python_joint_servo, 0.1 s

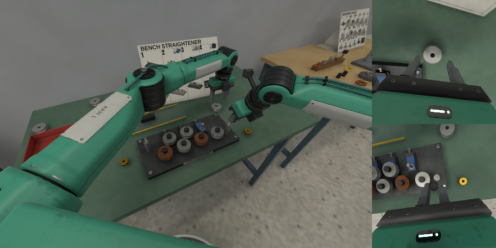R joints 90 40 -85 117 76 -75 42, 565 -85 135, 34 26 -90, 60 -80 -1, 20. L joints 89 -5 -92 34 91 -88 71, 771 -28 63, 0 -1 -100, 53 -85 0, 65. Torso joints 585. Camera 135 14 526, 68 13 -72, 19 -98 0
right.servo_j([1.566, 0.701, -1.477, 2.048, 1.319, -1.316, 0.737])
right.gripper.move(0.020)
left.servo_j([1.554, -0.094, -1.611, 0.588, 1.597, -1.528, 1.237])
left.gripper.move(0.065)
torso.move(0.585)

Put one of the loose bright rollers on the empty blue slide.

right.gripper.move(0.008)
left.servo_j([1.526, -0.090, -1.615, 0.594, 1.579, -1.508, 1.240])
